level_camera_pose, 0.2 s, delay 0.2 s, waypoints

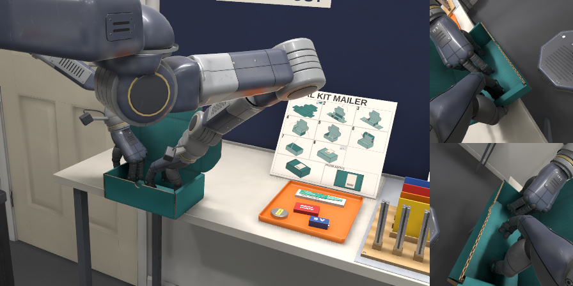R -105 527 1057, 2 100 3, -83 0 55, 57, tips 16 15 124, 25 90 125, 6 83 125, -10 40 64, -21 39 58. L -228 514 1125, -24 96 14, -84 -28 46, 7, tips 16 -38 123, 23 -60 123, 5 -60 123, -11 -46 61, -22 -41 52. Base. Camera 1344, 2 33 94, 100 -5 0
R474632514502600503417500555057t500500500i500500500m500500500r500500500l500500500 L443629531476596514416472546007t500500500i500500500m500500500r500500500l500500500 B500500500

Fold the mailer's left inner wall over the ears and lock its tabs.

R475636514504600502416503554057t499496501i499493501 L443626532489599507412487546000t505463478i498509496m500510495r500502500
